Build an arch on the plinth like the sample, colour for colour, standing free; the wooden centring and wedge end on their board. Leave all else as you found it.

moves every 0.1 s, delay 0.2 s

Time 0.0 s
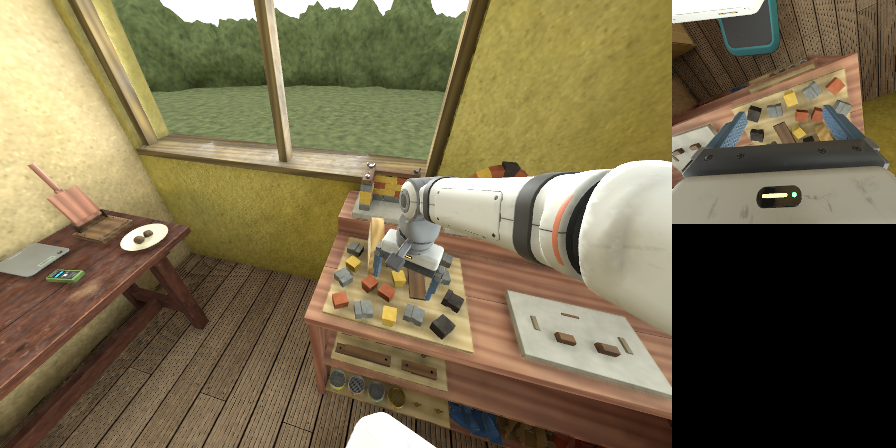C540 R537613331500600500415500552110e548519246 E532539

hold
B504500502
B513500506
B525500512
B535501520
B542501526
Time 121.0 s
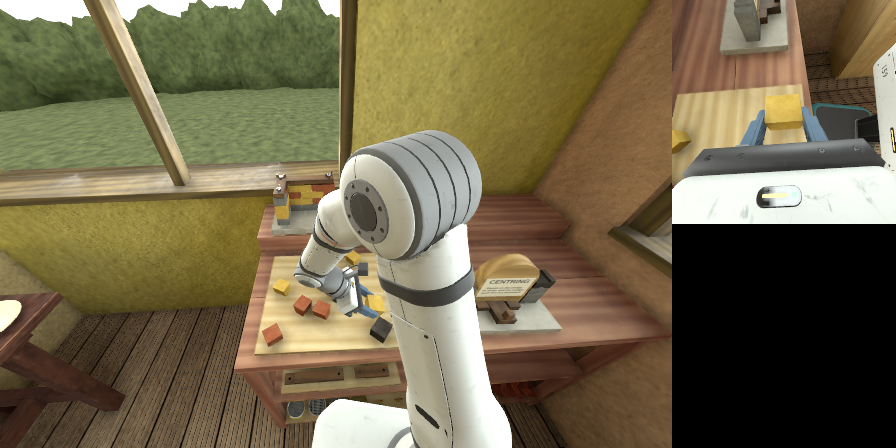C540 R528649340566575505506501400048e515530294 E508539

R554484511500500511500
R554484511500500511500
R555484511500500511500
R555484512500500511500
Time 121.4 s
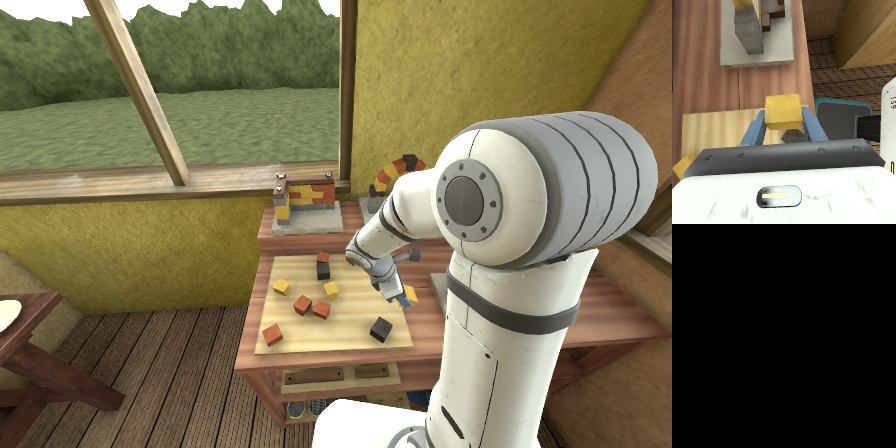C540 R551643345553584504506502400048e533523285 E508539

R555484512499500510500
R555484512499500510500
R555483512500500511500
R555483512500500511500
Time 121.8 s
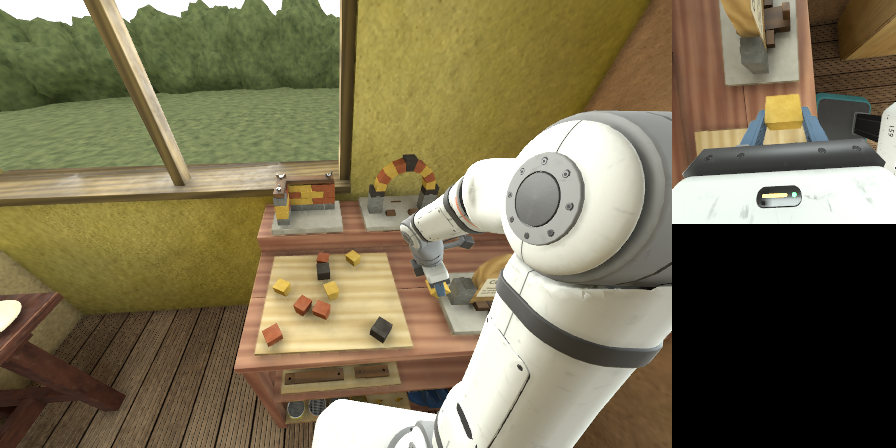C540 R575636349538592503505501400048e544521278 E508539

R555484511500501511500
R555485512499501511500
R555484512500500511500
R555484511500500511500
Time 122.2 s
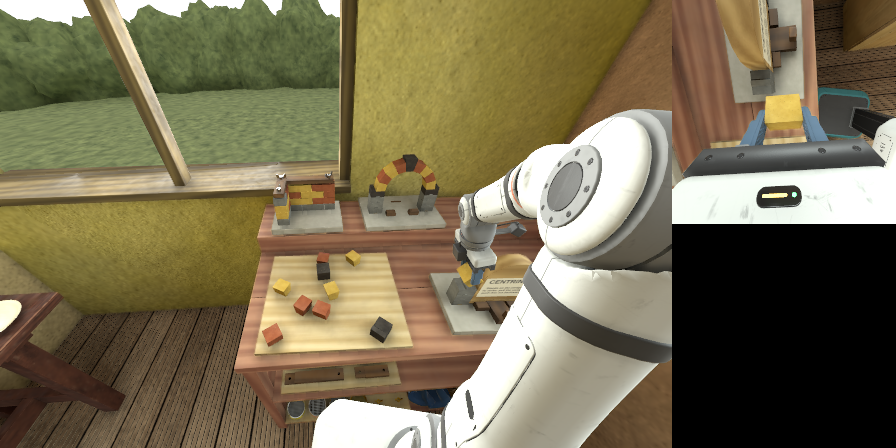C540 R597629354522597502504502400048e553522281 E508539

R555485510500500510500
R555487511499500510500
R556489512499500511500
R556490511499500511500
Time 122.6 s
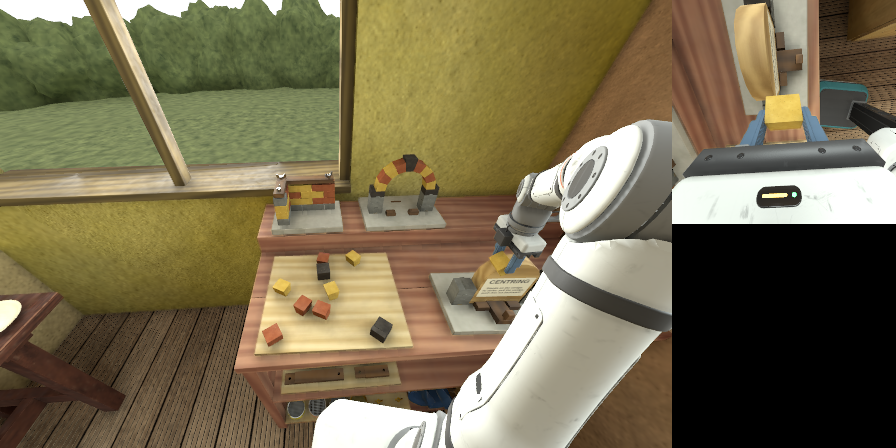C540 R619623358507600502504501400048e566527289 E508539

R556492511500500511500
R556495512500500511500
R556500512500500511500
R556507513500500511500
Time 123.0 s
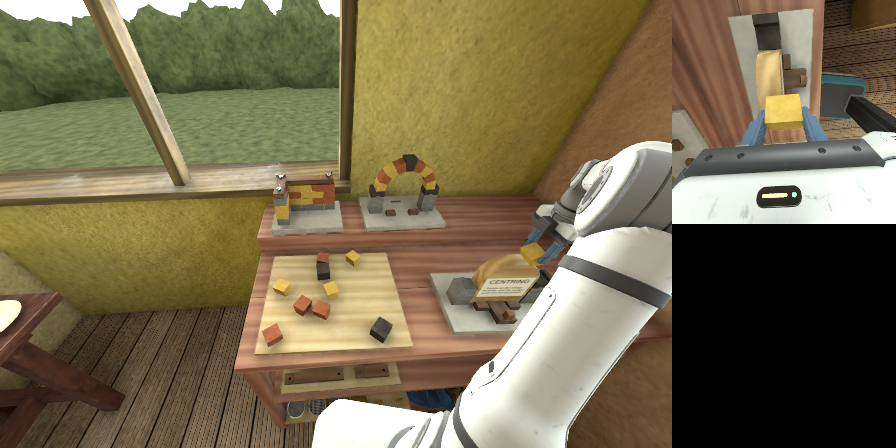C540 R642620363491600501504501400048e585539299 E508539

R550518512500500511500
R541531511500500510500
R523541508499501510500
R506544505499501509500
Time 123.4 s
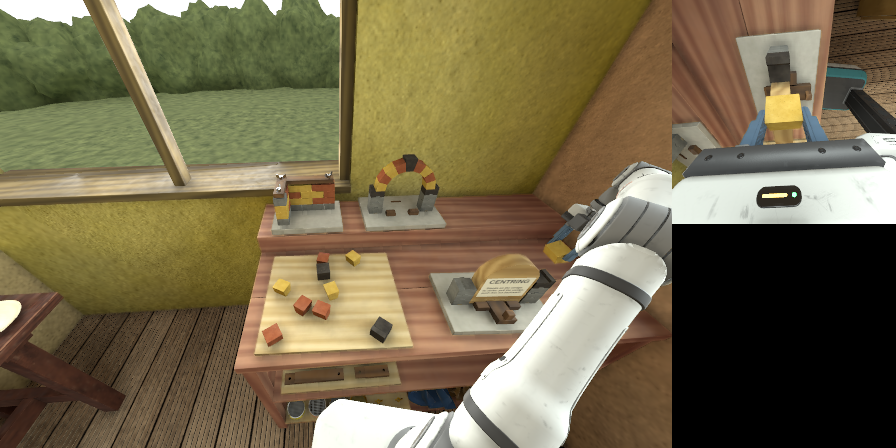C540 R662627368475597500504501400048e605562308 E508539

R496534502500500506500
R494521500
R497509499500500501500
R498503500
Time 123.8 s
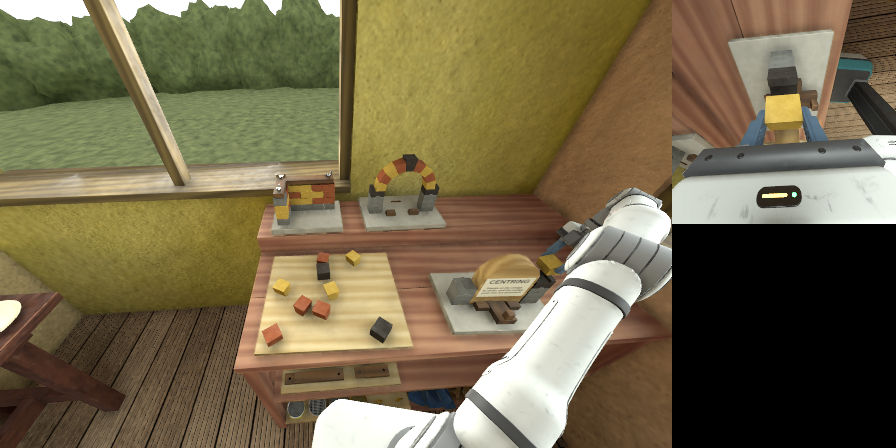C540 R663641369467594499503500400048e611573311 E508539

hold
hold
hold
hold
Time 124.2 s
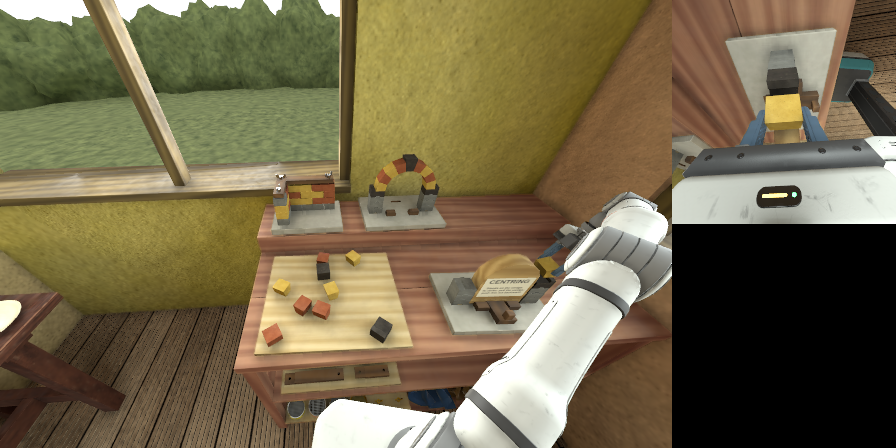C540 R662642369466594499503500400048e611573312 E508539

hold
R498504499
R496509499
R496511499
R497510499
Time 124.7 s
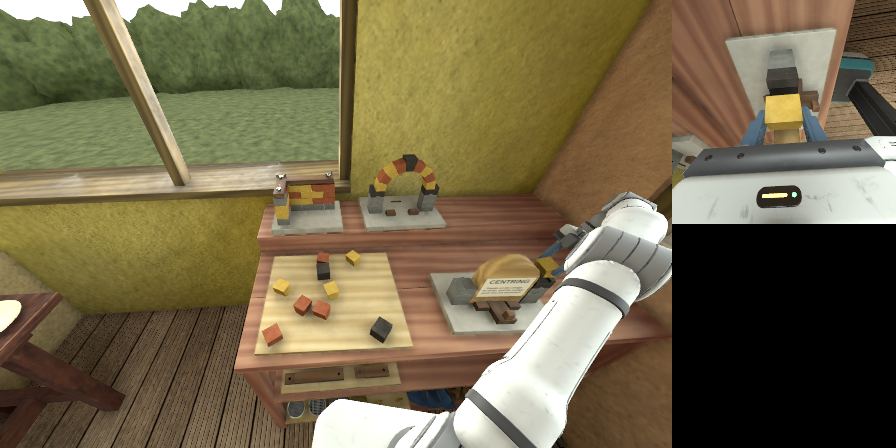C540 R662643369466594499503500400048e611573312 E508539

R499508499
R501507500
R501504500
R501501500
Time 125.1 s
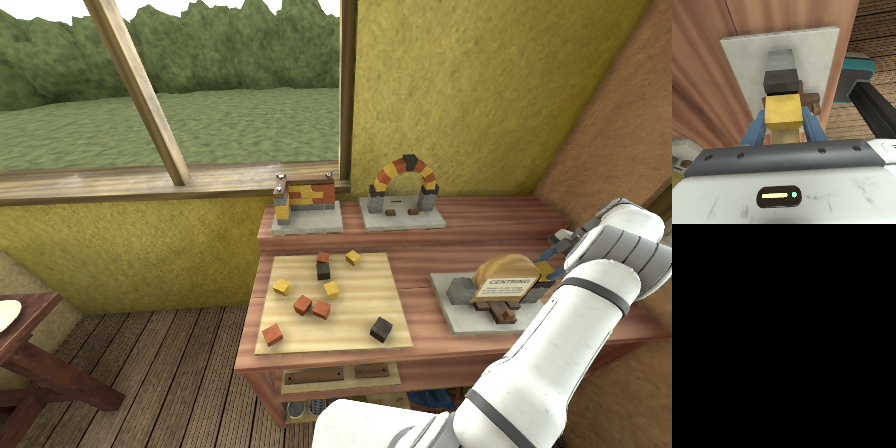C540 R661647369466594499503500400048e611573312 E508539

hold
hold
R500500500500501501500
hold
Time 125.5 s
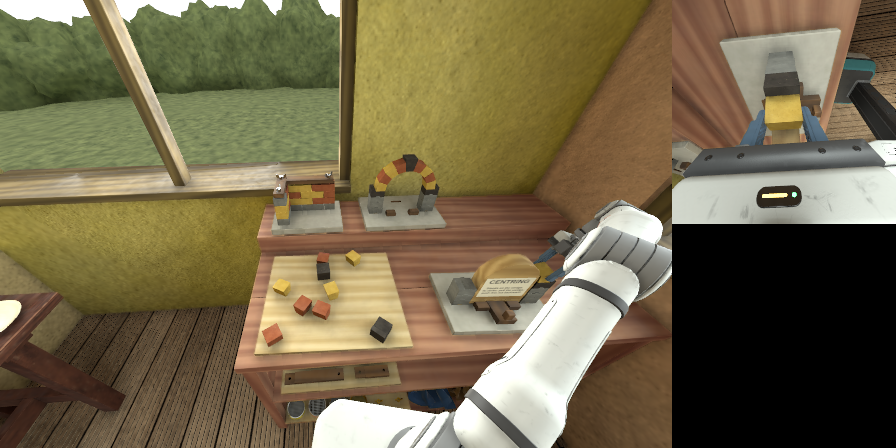C540 R662648369466594499503500400048e611573312 E508539

hold
R500499500500500500517
hold
hold
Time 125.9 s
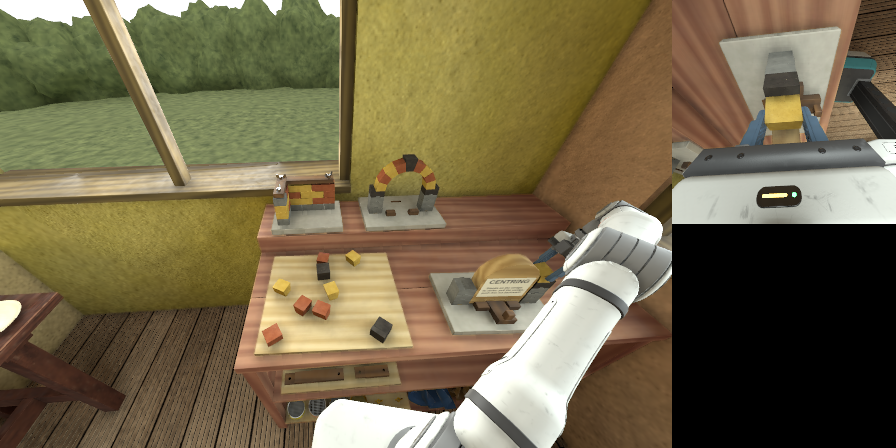C540 R661648369465594499502500400048e612574312 E508539

hold
hold
hold
hold
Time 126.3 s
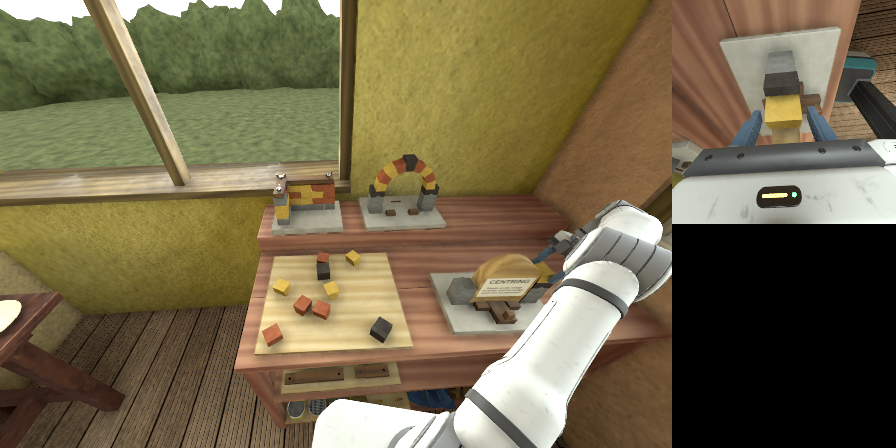C540 R662648369465594499502500400065e612574312 E508539

hold
R501494499
R503486499
R505472500501499499500
R503462499501497499500
R494454497502494498500
R482453494502492498500
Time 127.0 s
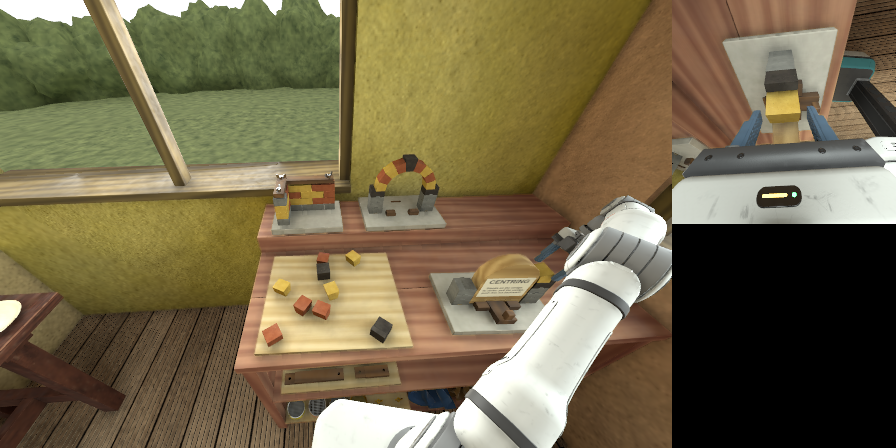C540 R663641369466594500503501400065e611572311 E508539

R466462492502491497500
R454477489502491497500
R446492488502490497500
R444500487502490497500
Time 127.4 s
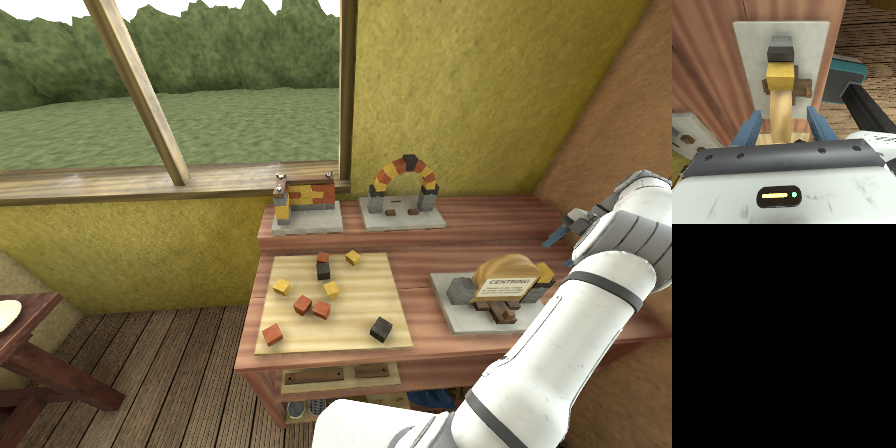C540 R656626367469595499513503401065e604560308 E508539

R445507487502490497500
R445512488502491497500
R446515488502491498500
R447517488501491498500
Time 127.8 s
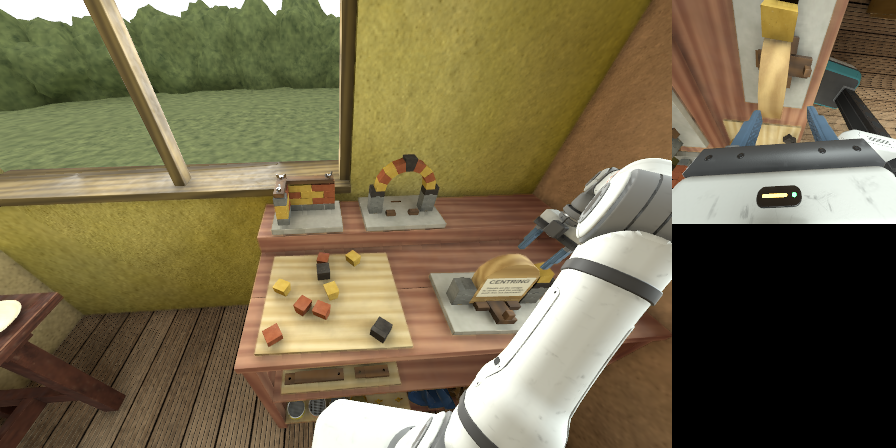C540 R634625362473596498526505404065e587541301 E508539

R447518487501490497500
R447519488501490497500
R447520488501490498500
R448520488501491498500
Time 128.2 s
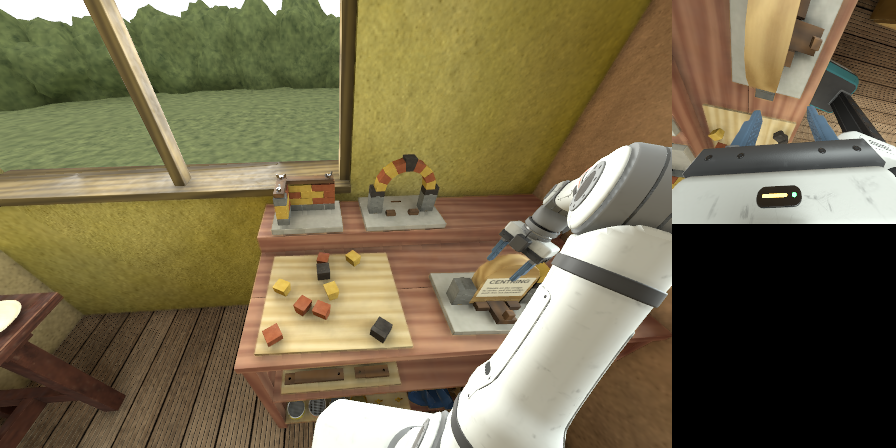C540 R610633356478598497541506409065e571531294 E508539

R448520489502491498500
R448520488502491497500
R448520488501490497500
R448520488500490498500
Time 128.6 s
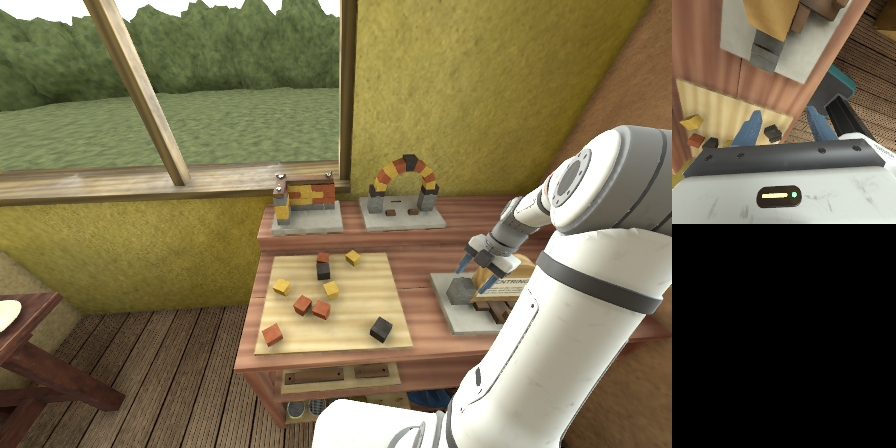C540 R592640352482598496551506414065e563527291 E508539

R448520489500490498500
R448520488501490498500
R448520488501491498500
R448520488501491498500
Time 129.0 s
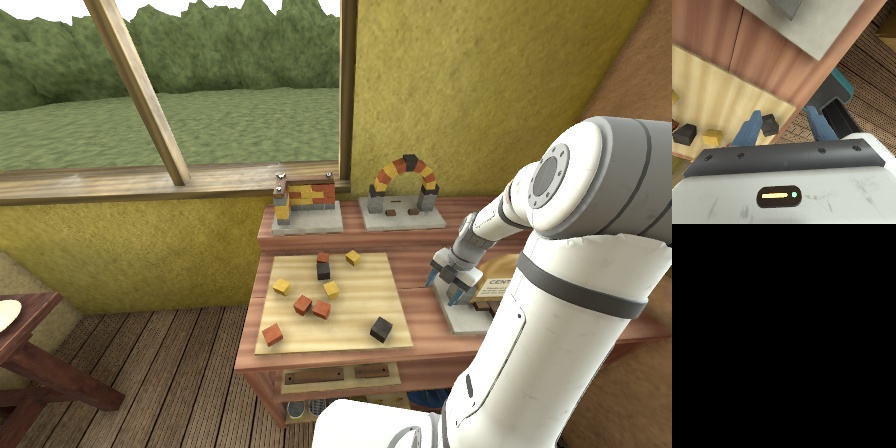C540 R568649347487599495564504423065e553525289 E508539

R448521489500490498500
R450523489500490498500
R457526490500491498500
R466528492500492498500
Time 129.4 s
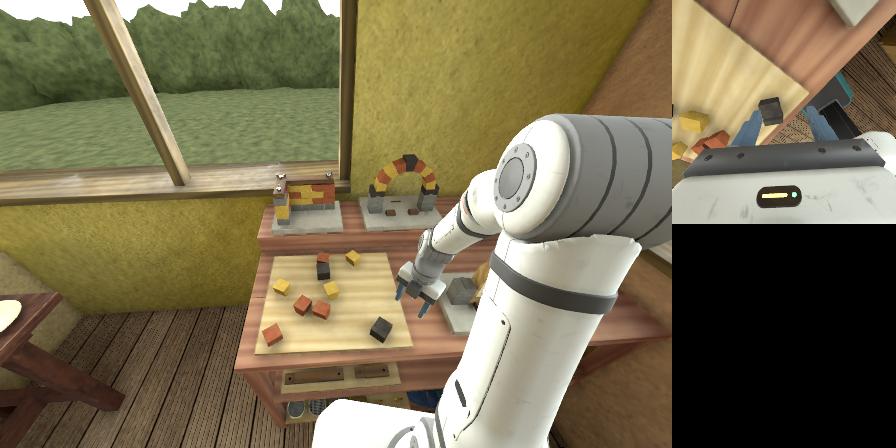C540 R550657343491599494573503431065e547525291 E508539

R479524495500495499500
R490518498500497500500
R497510499
R500504500
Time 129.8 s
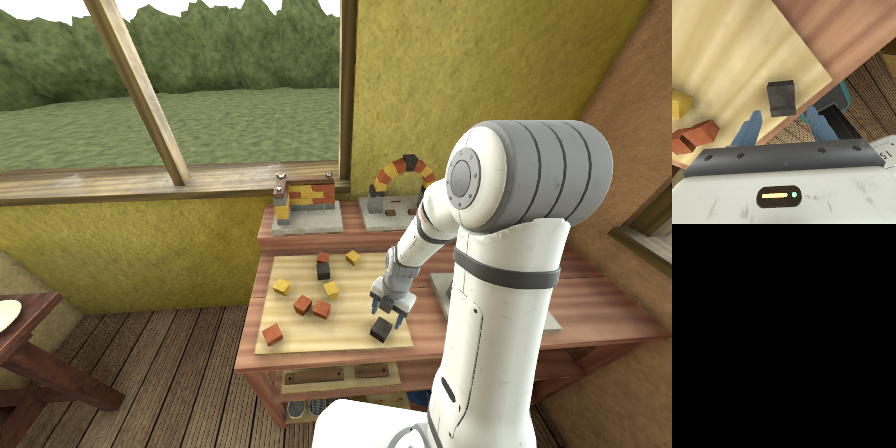C540 R535667339495600493580500440065e540528298 E508539

hold
hold
hold
hold
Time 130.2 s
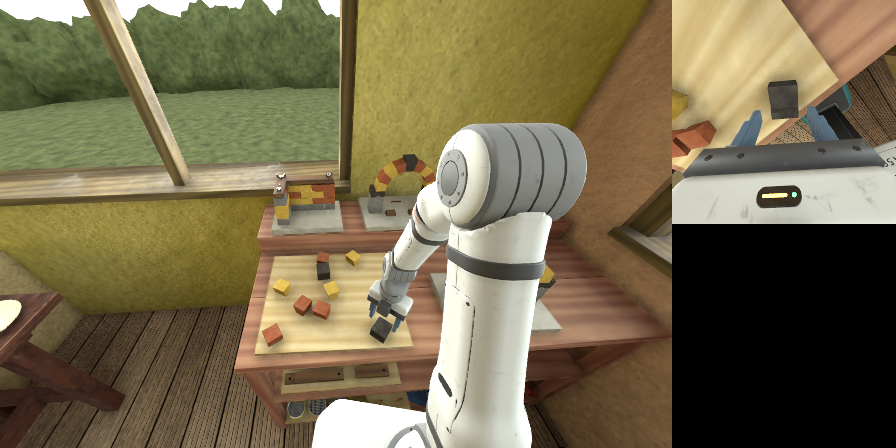C540 R535670339494600493581500441065e540529301 E508539

R500504500
R500509500
R500516500
R500521500
R500522500
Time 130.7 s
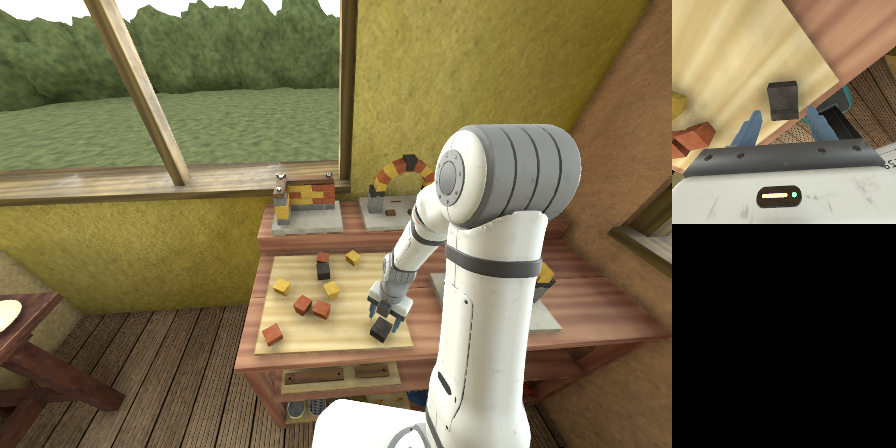C540 R535672339494600493581501441065e540530303 E508539

R500519500
R500513500
R500509500500500500478
R500505500
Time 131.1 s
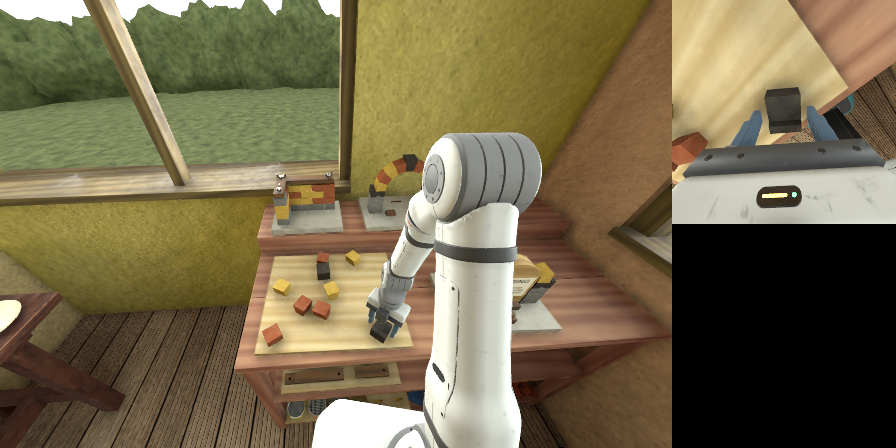C540 R535680339494600493581500441065e540535311 E508539

R500503500
hold
hold
hold
